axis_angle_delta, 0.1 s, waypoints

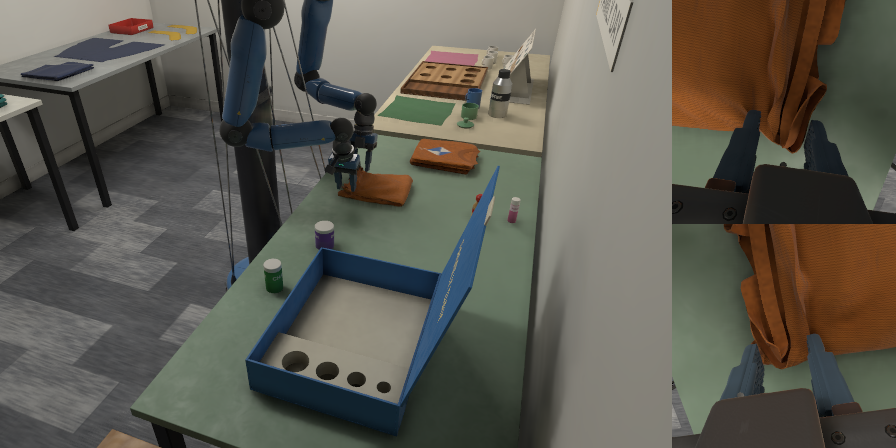R 267 -76 45, 0 21 -98, 100 2 1, 40. L 268 73 44, 1 -21 -98, -100 -2 0, 40. Base. Camera 776 -1492 881, -30 78 -55, 93 36 -1

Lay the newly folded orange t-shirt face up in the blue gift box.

right position: -0.3 0.0 1.3; rotation: 0.18 0.68 0.71 0.1; gripper: 4.6
left position: -0.3 0.0 1.2; rotation: 0.47 -0.88 -0.01 0.5; gripper: 4.6
base: -0.1 0.0 0.0
